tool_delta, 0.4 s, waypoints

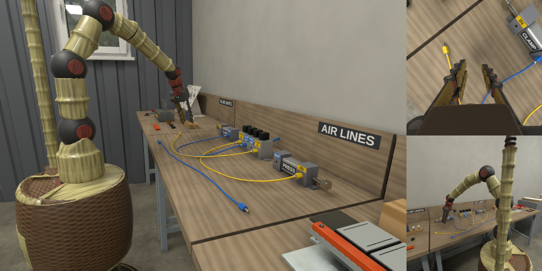R -91 243 1314, 23 92 31, 94 -12 -33, 34. Base. Camera 365, 0 25 97, 100 0 0

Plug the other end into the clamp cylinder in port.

R539416552517464477500
